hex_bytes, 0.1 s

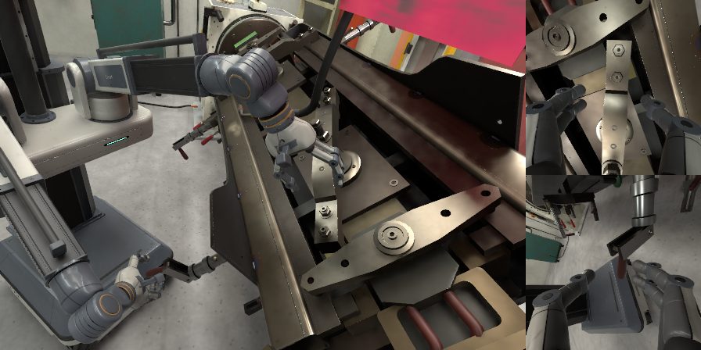R -193 691 464, 10 58 81, 50 67 -55, 52, tips 0 -35 146, 12 34 147, -12 34 147. L 159 327 460, 63 77 -2, -74 62 26, 78, tips 0 48 146, 12 -47 146, -12 -47 146. Camera 1273, 9 58 81, 99 -16 0

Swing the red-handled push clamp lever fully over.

7DE83282C80080080096A80080080080080080080080080080D83083C800800800611800800800800800800800800800
